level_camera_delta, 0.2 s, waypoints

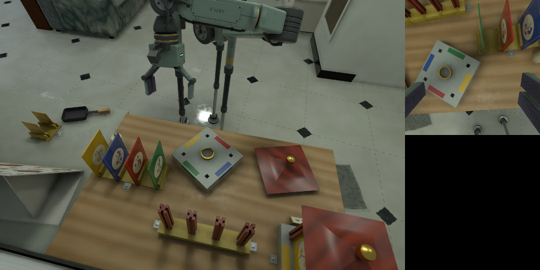R -88 449 492, 1 93 -37, -94 14 31, 120. Base. Camera 724, 2 79 61, 100 -2 0

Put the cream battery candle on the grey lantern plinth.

R441504505494499506500 B500500500
